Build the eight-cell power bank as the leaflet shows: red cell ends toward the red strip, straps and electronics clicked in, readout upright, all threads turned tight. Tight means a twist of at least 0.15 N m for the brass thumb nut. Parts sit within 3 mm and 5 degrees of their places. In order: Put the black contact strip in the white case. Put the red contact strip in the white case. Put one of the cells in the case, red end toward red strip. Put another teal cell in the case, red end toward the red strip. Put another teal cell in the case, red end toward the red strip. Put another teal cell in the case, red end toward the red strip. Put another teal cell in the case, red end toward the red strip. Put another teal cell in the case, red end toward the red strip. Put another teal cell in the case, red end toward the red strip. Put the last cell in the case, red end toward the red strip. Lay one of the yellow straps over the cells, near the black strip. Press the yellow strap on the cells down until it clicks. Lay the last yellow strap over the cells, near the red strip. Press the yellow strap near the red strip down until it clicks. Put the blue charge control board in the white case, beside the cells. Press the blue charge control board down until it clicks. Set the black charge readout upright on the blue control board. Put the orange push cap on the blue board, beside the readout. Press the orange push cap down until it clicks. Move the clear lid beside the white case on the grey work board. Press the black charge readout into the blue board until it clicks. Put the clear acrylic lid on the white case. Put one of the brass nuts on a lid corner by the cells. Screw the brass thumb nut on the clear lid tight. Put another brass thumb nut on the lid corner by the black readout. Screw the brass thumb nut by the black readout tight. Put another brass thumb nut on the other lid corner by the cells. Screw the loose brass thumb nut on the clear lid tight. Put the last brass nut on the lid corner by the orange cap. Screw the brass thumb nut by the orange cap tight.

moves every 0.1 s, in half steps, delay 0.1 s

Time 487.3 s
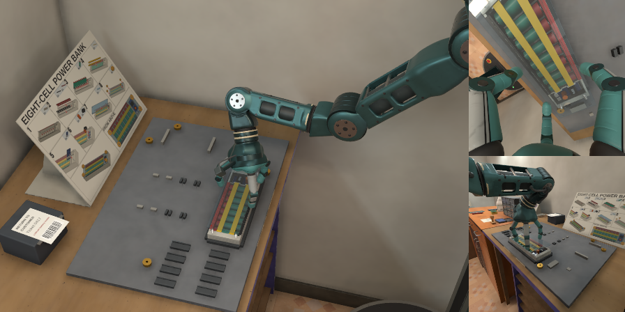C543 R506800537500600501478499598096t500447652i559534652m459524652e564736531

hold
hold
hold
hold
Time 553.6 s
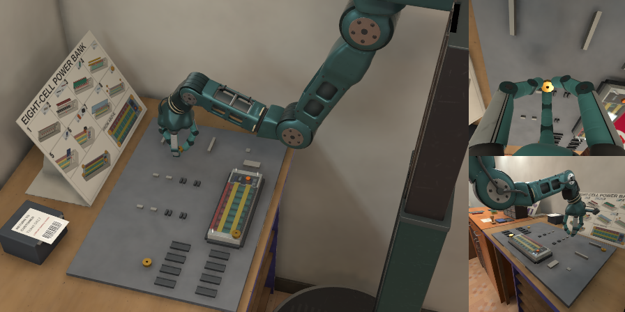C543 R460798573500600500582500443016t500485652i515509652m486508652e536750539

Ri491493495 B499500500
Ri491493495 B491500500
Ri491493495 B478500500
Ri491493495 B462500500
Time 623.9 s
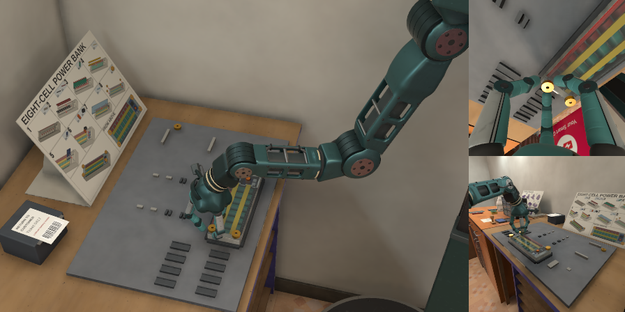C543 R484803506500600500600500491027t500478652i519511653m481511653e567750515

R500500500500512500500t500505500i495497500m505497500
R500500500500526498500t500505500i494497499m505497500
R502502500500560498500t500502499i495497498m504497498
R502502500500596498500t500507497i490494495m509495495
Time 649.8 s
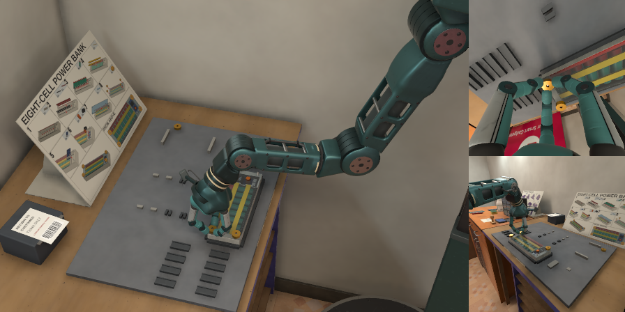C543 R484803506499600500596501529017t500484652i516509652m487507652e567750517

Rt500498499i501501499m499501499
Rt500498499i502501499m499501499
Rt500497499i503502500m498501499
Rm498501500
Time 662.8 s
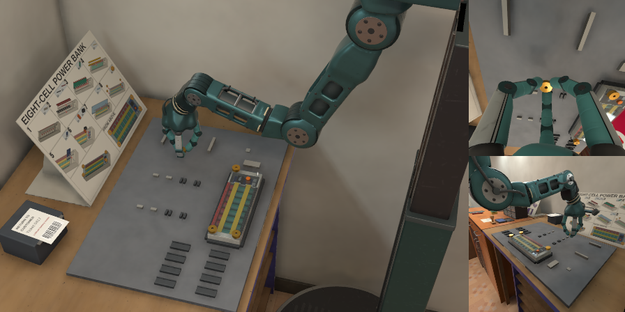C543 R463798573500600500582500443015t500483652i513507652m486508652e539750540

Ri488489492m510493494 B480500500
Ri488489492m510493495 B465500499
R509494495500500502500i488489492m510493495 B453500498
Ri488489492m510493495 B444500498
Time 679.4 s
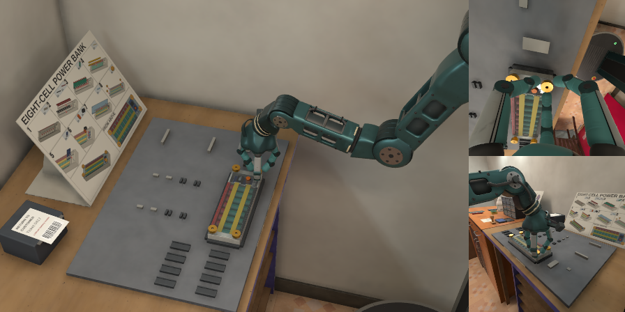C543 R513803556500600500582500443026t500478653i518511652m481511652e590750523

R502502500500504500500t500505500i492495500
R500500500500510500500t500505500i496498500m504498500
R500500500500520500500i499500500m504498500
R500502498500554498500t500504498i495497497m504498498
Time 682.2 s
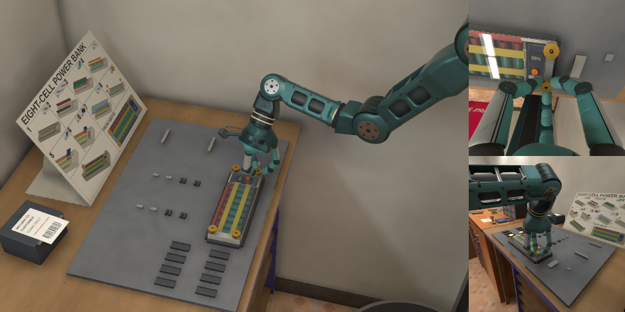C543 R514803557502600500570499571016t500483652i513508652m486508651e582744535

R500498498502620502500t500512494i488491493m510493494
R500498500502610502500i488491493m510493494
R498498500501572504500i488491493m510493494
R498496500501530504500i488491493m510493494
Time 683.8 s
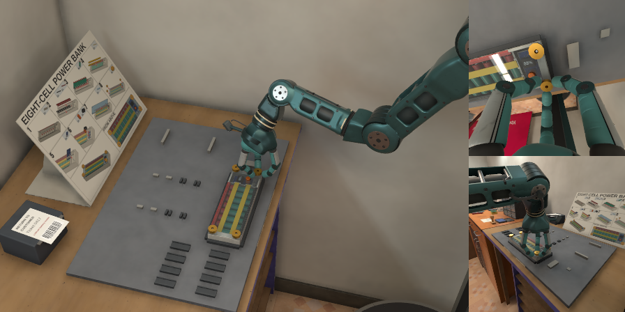C543 R514803556501600500580499560023t500480652i517510653m483510652e585746532

R498500502498376502500i502501500
R498498500498376500500
R500498500500378500500
R500498500500378500500m499501500
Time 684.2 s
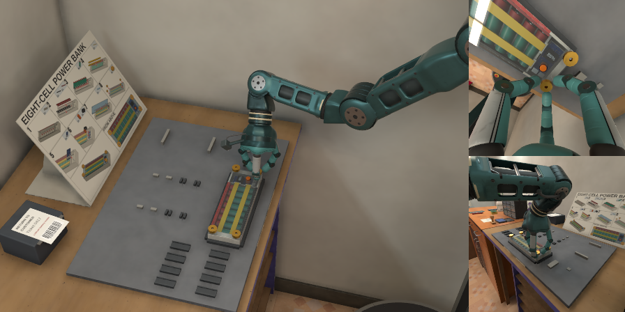C543 R513803556500600500503500600026t500478652i518511653m482510652e572736540

R500500498500378500500
R498500498500376500500
R501500496500380500500e430414492
R503496496500390500500
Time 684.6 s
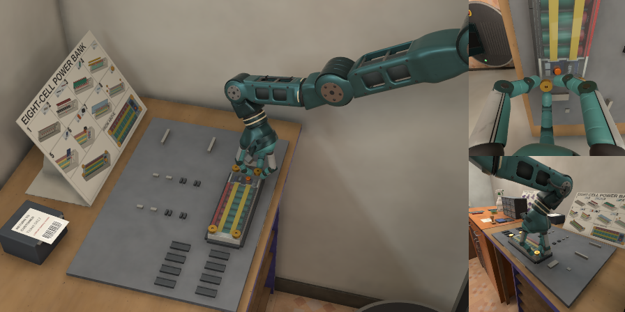C543 R513803557499600500425499566027t500478652i519511653m481511652e557720543

R503500496500398498500
R502502498500398498500
R500500500500396500500
R502502498502390500500
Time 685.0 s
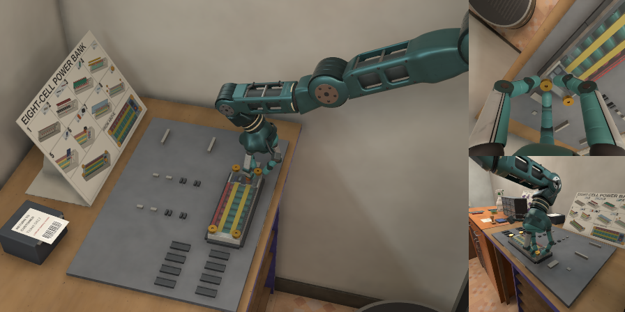C543 R513803556500600499400500496027t500478652i519511653m481511652e552716537

R500500498502384500500
R502500498502378500500
R502500500500378500500
R502502500500376500500
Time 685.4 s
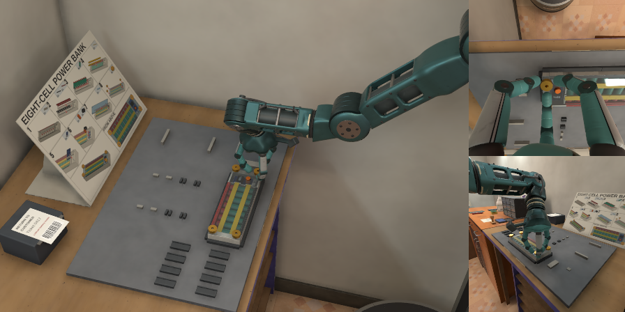C543 R513803556500600499436499423027t500478652i519511653m481511652e563733527

R502500500502378500500
R502500500502378500500
R502500498500378500500
R502500500500380502500
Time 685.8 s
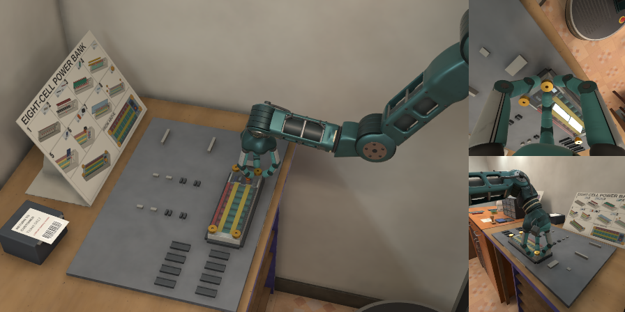C543 R513803556501600499519499402027t500478652i519511653m481511652e579745522

R502500500500384502500
R500500502500404502500
R499500504502446502500
R500500502
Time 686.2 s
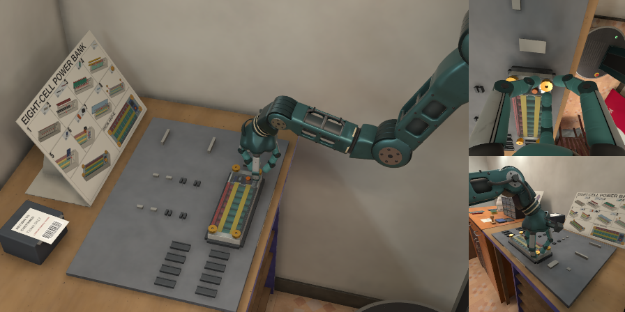C543 R513802556500600500580500441027t500478652i519511653m481511652e589750523

R500502498500498500500
hold
R500500500t500504500i495497499m503498500
R500500502500502500500t500505500m508495500
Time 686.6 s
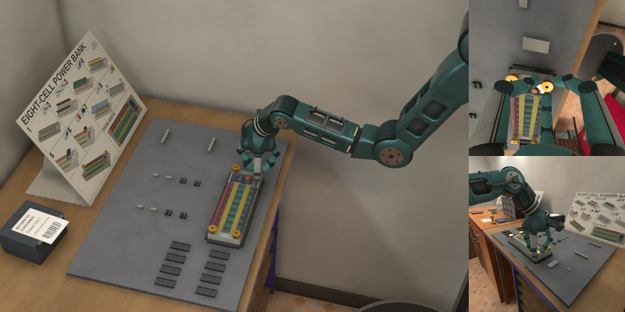C543 R513803556500600500582500443027t500478652i519511653m481511652e590750523

R502500500500506500500i495497500
R500502500500516500500t500505500i496498500m504498500
R500502500498536498500t500502499i498499499m502499498
R500502500498572498500t500506497i493496496m507496496
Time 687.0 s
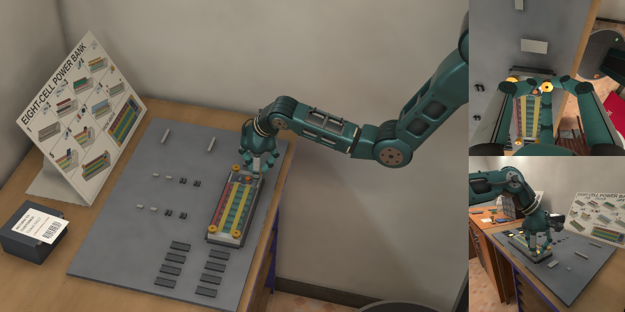C543 R513803556500600500577500436018t500483653i515509653m485509653e590750523

R500502498500602500500t500509495i488493493m512493493
R498500500502618500500t500510495i488493493m513492493
R498500500500622500500t500510495i488493493m514492492
R498498500500622498500
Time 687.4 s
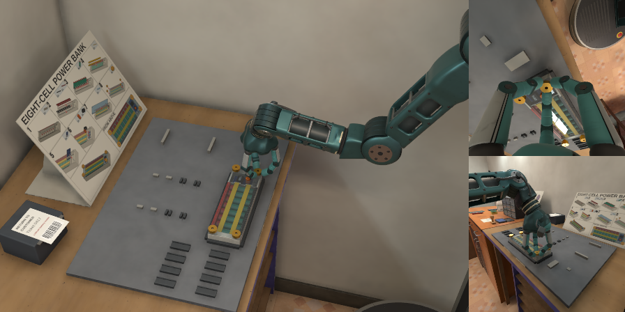C543 R514803556500600499514499401016t500484652i514508652m485508652e582747522

R498498500500624498500
R498498502500624498500
R498498502500624500500
R498498502500624500500
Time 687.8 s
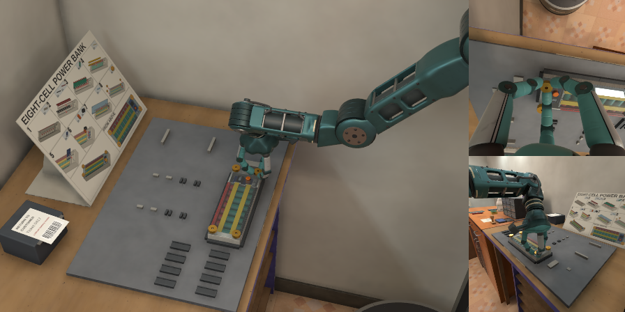C543 R514803556500600500433500426016t500484652i514508652m486508652e567736526

R500498502498624500500
R500498502498624502500
R500498502498620502500
R502496502498612500500
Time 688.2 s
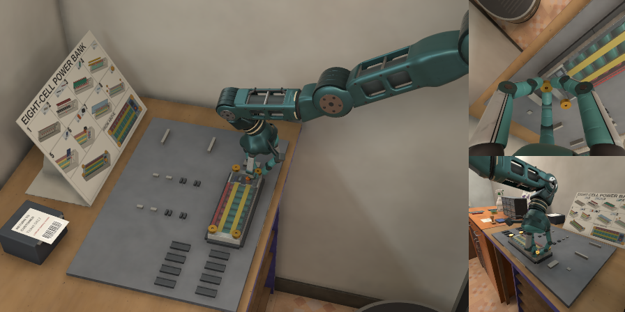C543 R513803556499600501400499505016t500484652i514508652m486508652e554721534

R502498502498604500500
R500498502498606500500
R500498502498610502500
R502498502497614504500
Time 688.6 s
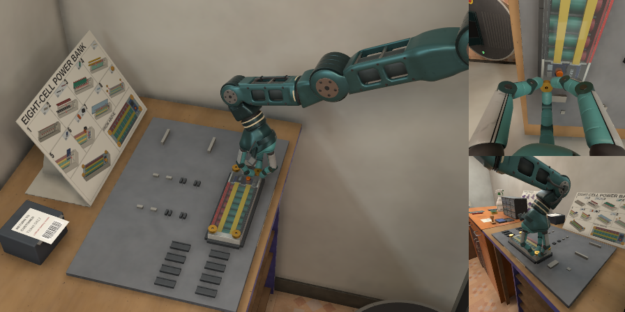C543 R513803556501600501431500573016t500484652i514508652m486508652e554716542

R502498502497618504500
R502498502500624502500
R502498500500626502500
R502498500500624502500m512493493
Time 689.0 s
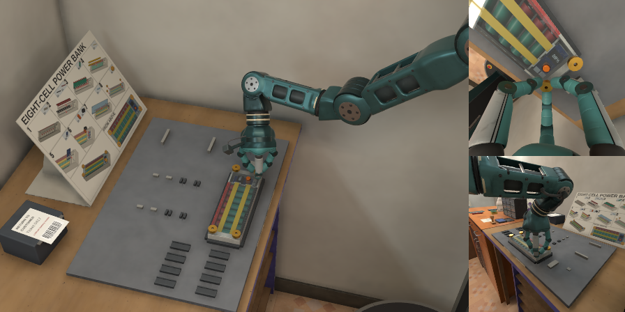C543 R513803556501600501509499600016t500483652i514508652m486508652e569733541

R502498500499624504500
R502498500499626504500
R502498498500626502500
R500498498502622502500
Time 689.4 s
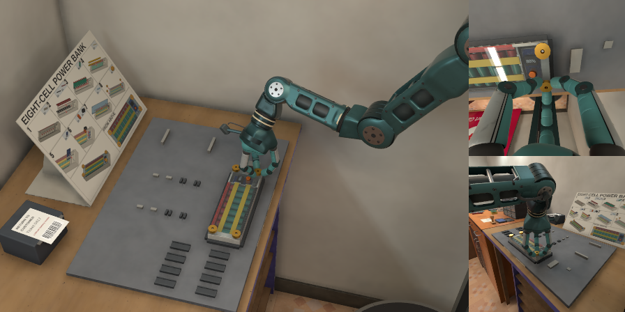C543 R514803557501600500583499555016t500483652i514508652m486508652e583745534

R500498498502616502500
R500498500501598504500
R498496500501554504500
R498496500502518502500
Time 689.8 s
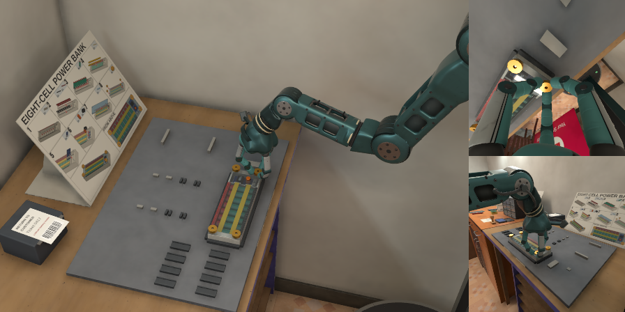C543 R514803556501600499599499484016t500483652i514508651m486508652e590749526

Rt500508497i492495496m508495496
Rt500507497m508495496
R498498500502496502500t500504498i495497498m505497498
R500498500502486500500t500501499i499499499m501499499
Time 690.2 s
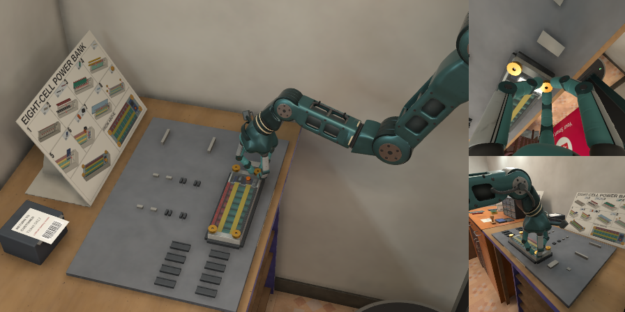C543 R514803556500600499598500482016t500483652i514508652m485508652e591750525

R500496500500462500500t500499500i501500500m500500499
R500498500500426500500t500499500m499500500
R500500500500396500500t500498500i502501500m499501500
R500500500500382500500t500498500m498501500
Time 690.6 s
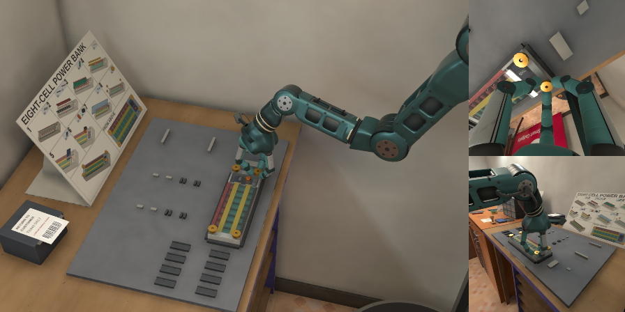C543 R514803556500600500598500519020t500481652i515509652m484509652e590749527

R500498502498378500500
R500498502498378500500
R498500502500378502500i501500500
R498500500500376502500i501501500m499501500
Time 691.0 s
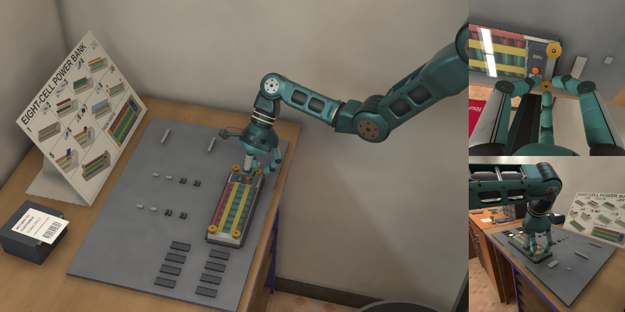C543 R514803556500600500548500588023t500479652i517510652m483510652e580742536

R498498500500376500500t500499500i502501500
R498498500500378498500
R500500500500378498500
R500500498500378500500
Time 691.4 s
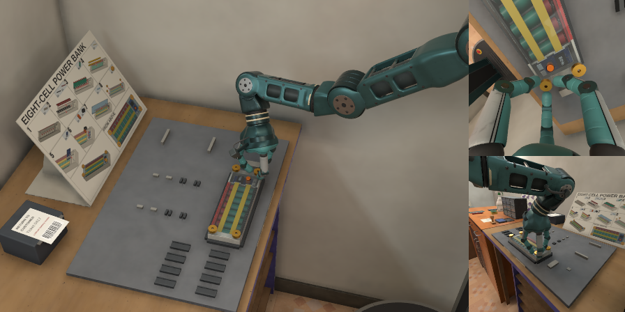C543 R513803557500600501462499593026t500479652i518511652m482510652e565729542

R501498496500380500500m499500500
R503498496500384500500e451446479
R502500498500392498500
R502500498500410498500e502528466
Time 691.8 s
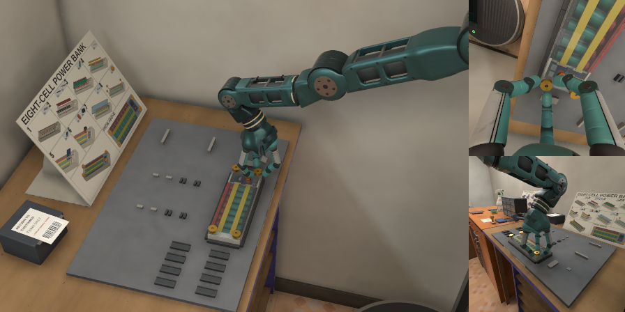C543 R513803557499600500406499533026t500479652i518511652m481511652e552714541

R500500498500426498500
R502502498500436500500
R500500500500436500500
R500502500500418500500
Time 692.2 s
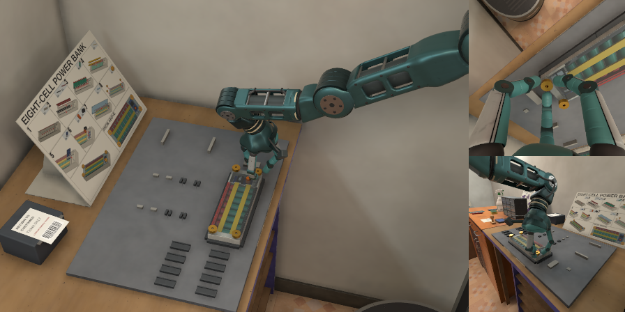C543 R514803556500600499402500480026t500479652i518511652m481511652e555722534

R498500498500394502500
R502502498500380500500
R502500498502378500500
R502500498502378500500
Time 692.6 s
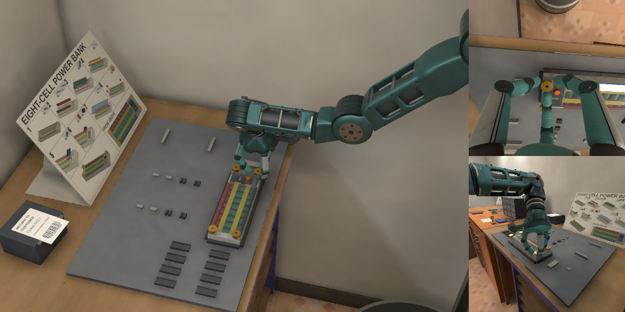C543 R513803556500600499443499418026t500479652i518511652m481511652e565735527

R502500500500378502500
R502500500500378500500
R502500502500378500500
R500500500500382502500
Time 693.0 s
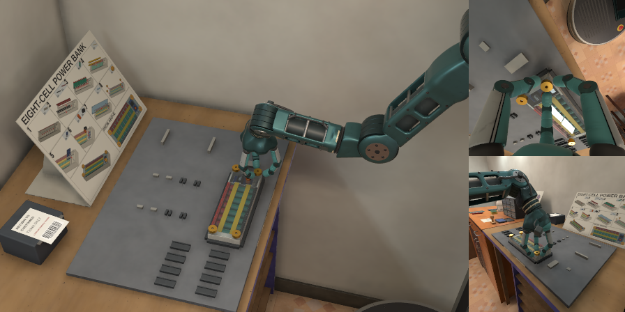C543 R514803556501600499527499404026t500479652i518511652m481511652e580745522

R500500500500386502500
R500498502502420502500
R499498504502464502500
hold
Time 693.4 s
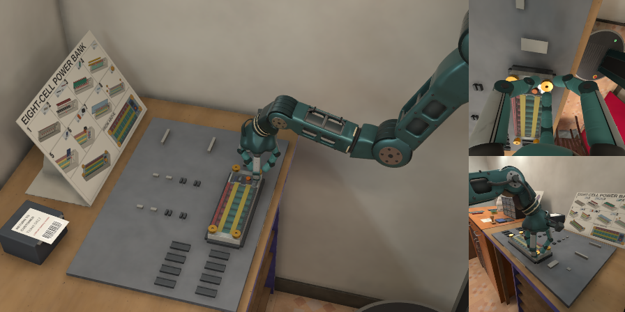C543 R514802556500600500581500442026t500479652i518511652m481511652e589749523

hold
hold
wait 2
R502502498
hold
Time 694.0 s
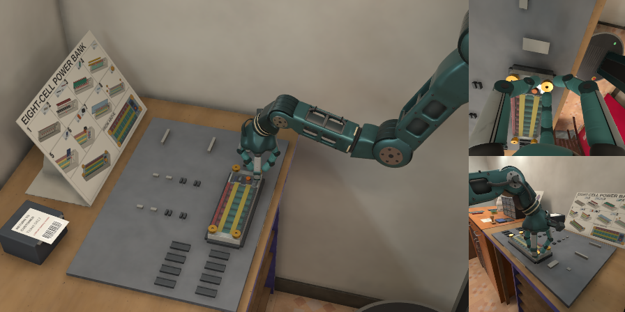C543 R514802556500600500582500443026t500479652i518511652m481511652e590750523

hold
hold
R500500500500502500500t500504500i497498500m503499500
R500500500500504500500t500505500i492496500m507496500
R500500500500512500500i496498500m508495500
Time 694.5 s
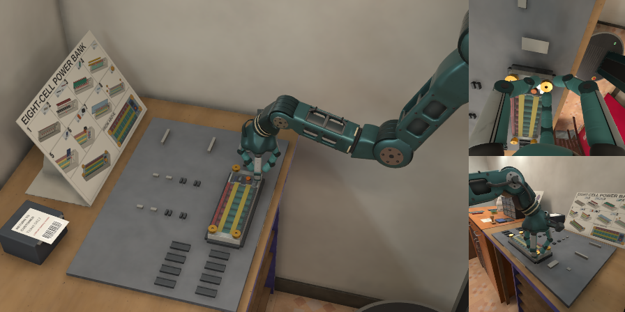C543 R514803556500600500582500442026t500479652i518511652m481511652e590750523

R500502500500526500500t500499500i496498500m504498500
R502502500500560500500t500503499i498499499m502499499
R502502500498596498500t500507497i492495496m507496496
R498500500500616498500t500512495i488493493m512493493
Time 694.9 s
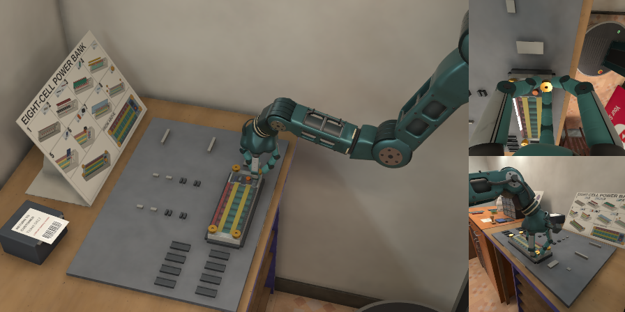C543 R514803556500600500567500426019t500481653i514508653m485509653e588749522

R498500502500622500500t500512494i488493493m514492492
R498500502502622500500
R498498502500624498500t500511495
R498498502500624498500
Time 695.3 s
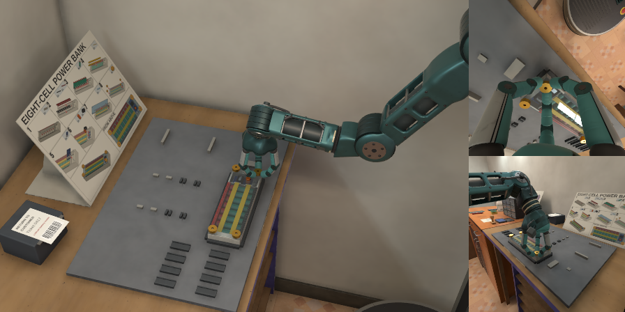C543 R514803556500600499489499401015t500483652i513507652m486508652e576743523

R497498504500624500500
R499498504500624500500
R499498504498624500500
R501498504498624500500
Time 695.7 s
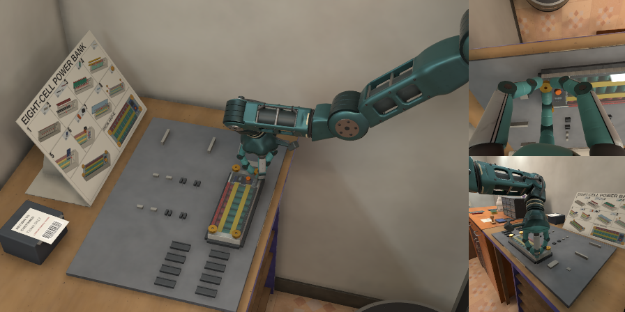C543 R513803556499600500416500446016t500483652i513507652m486508652e561731529

R501498504498624502500
R503498505498624502500
R504498503498624500500
R504498503496624499500
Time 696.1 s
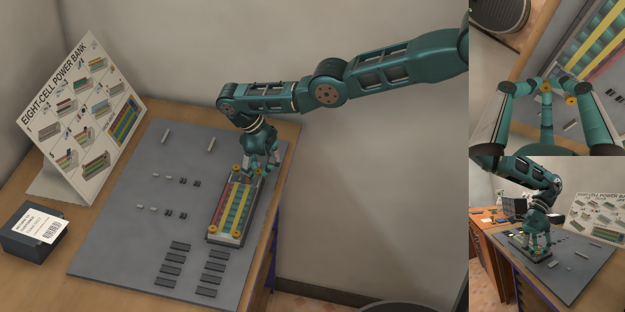C543 R513803556499600501405499530016t500483652i513507652m486508652e552716539

R504498503496622499500
R504498503498620502500
R504498501500622502500
R504498499500624502500
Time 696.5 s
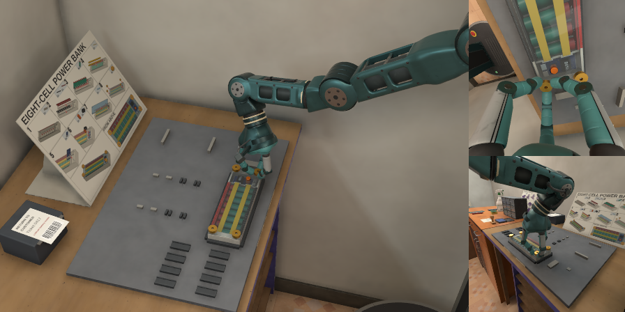C543 R513803557501600501462500592016t500483652i513508652m486508652e562726543

R504498499497626504500
R504498499497626504500
R502498498499624504500
R502498498500624502500t500511495i488492493m511492493
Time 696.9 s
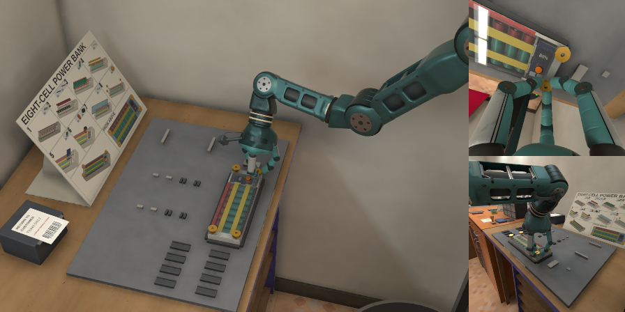C543 R514803557501600500548499588015t500482652i513508652m487508652e578740538

R502498498502624502500i489492493m511492493
R500498498502622502500i489492494m511493494
R500498498502616502500i489492494m511492494
R498498498501586504500i490492494m511492494
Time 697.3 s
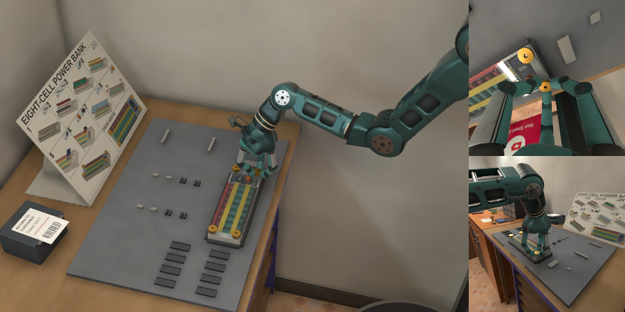C543 R514803557502600500598498520015t500482652i513507652m487508652e588748529

R498498500501542504500i490492494m511492493
Ri490492494m511492493
Rt500508497i494494497m507494496
Ri494494497m506494496
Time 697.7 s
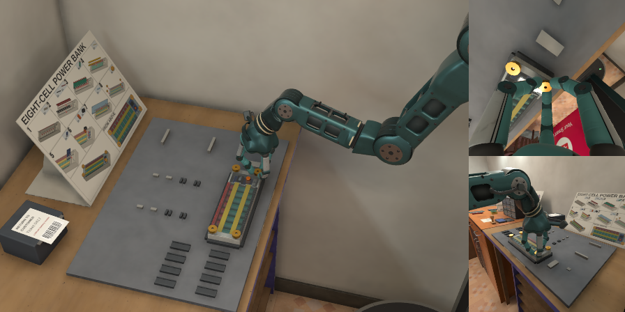C543 R514803556500600499598500481015t500482652i513507652m487508652e591750525

Rt500509496i494494496m507494495
R498498500500498500500t500506497i496496497m505496497
R498498500500488500500t500502499i499499499m502499499
R500498500500468500500t500499500i501500500m499500500
R500498500500434500500t500498500
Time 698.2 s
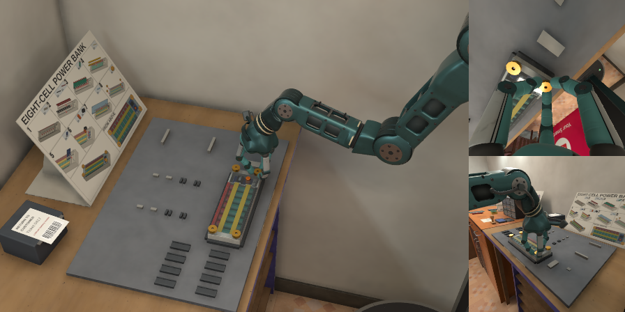C543 R514803556500600500599500485017t500482653i514508652m486508652e591750526

R500498498500402500500t500498500i501501500m499501500
R500498500500384500500t500498500i502501500m498501500
R500498502500380500500t500497500i502501500m497502500
R498500502498378502500t500499500
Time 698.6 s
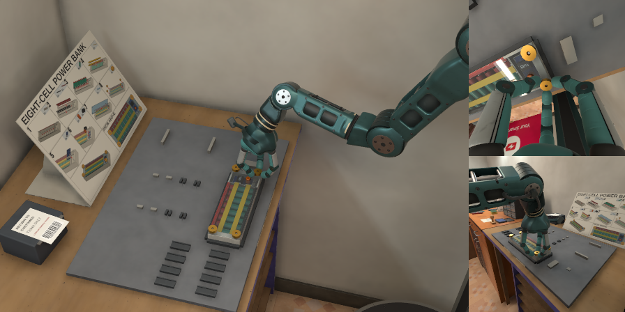C543 R514803556501600500589499545021t500479653i516509652m484509652e587747531

R498500502498378500500
R498500500500378500500i501501500
R498498500500378500500i502501500
R500498500500378500500m499500500
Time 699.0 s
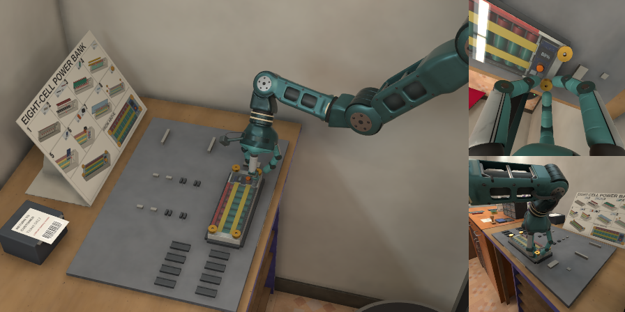C543 R514803557500600501522499597025t500478653i517510653m482510652e574737539

R500498500498378500500
R500500498500380500500
R500500498500380500500
R501500496500378500500
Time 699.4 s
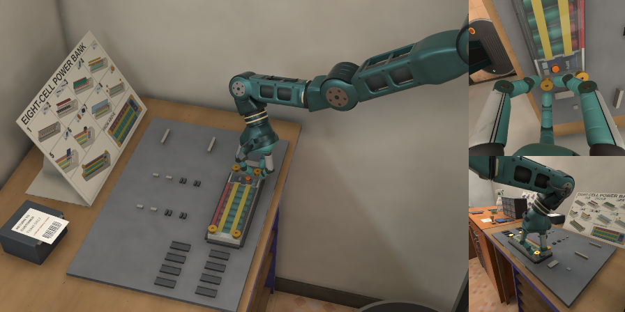C543 R514803557499600500439499580027t500478653i519511653m481511652e559722543

R501498496500376500500e475488465
R503502496500378498500
R502500498502378498500
R502500498502380500500
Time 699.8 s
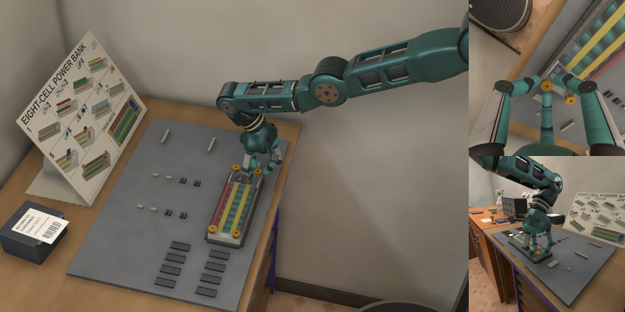C543 R513803556499600499400499504027t500478653i519511653m481511652e553718537

R502502498500380500500
R502502500500380500500
R502500500502378500500
R502500498502378500500
